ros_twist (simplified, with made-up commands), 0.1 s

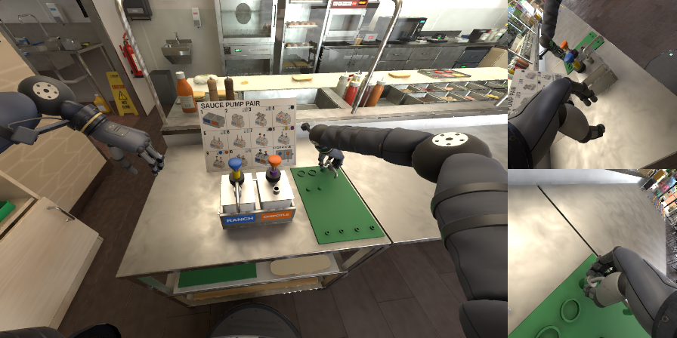R 693 -279 42, 0 0 -100, 46 -89 0, 15, tips 15 34 123, 21 63 125, 3 64 125, -12 59 121, -28 61 109. L 441 322 232, -1 0 -100, -10 100 0, 44, tips 15 -17 124, 23 -76 126, 6 -77 125, -10 -40 66, -21 -39 59. Base. Camera 132 4 561, 71 4 -71, 6 -100 0

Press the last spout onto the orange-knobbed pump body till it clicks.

right_twist: {linear: {x: 0.000, y: 0.000, z: 0.000}, angular: {x: 0.00, y: 0.00, z: 0.00}}
right_gripper: {position: 0.000}
right_thumb: {thumb_x: 0.000, thumb_y: 0.000, thumb_z: 0.000}
right_index: {index_x: 0.000, index_y: 0.000, index_z: 0.000}
right_middle: {middle_x: -0.005, middle_y: -0.001, middle_z: -0.011}
right_ring: {ring_x: 0.000, ring_y: 0.000, ring_z: 0.000}
right_little: {little_x: 0.000, little_y: 0.000, little_z: 0.000}
left_twist: {linear: {x: 0.000, y: 0.000, z: 0.000}, angular: {x: 0.00, y: 0.00, z: 0.00}}
left_gripper: {position: 0.044}
left_thumb: {thumb_x: 0.000, thumb_y: 0.000, thumb_z: 0.000}
left_index: {index_x: 0.000, index_y: 0.000, index_z: 0.000}
left_middle: {middle_x: 0.000, middle_y: 0.000, middle_z: 0.000}
left_ring: {ring_x: 0.000, ring_y: 0.000, ring_z: 0.000}
left_little: {little_x: 0.000, little_y: 0.000, little_z: 0.000}
cmd_vel: {linear: {x: 0.000, y: 0.000}, angular: {z: 0.00}}
